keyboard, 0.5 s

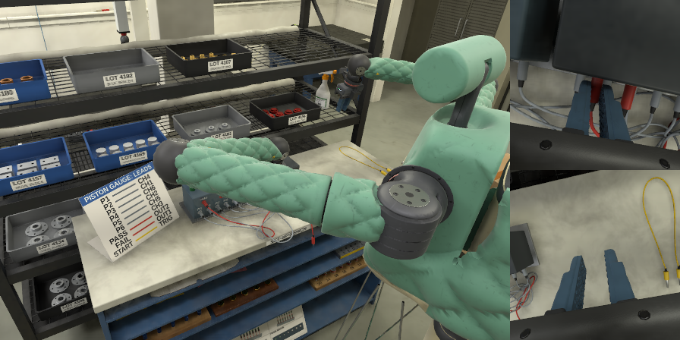R 395 646 1496, -13 97 22, 85 0 52, 23. L 64 869 1230, -17 94 28, 86 1 52, 11. Camera 957, 2 55 84, 100 -3 0

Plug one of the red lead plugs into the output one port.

R> f1 w2 L> d3 f1 s3 z14
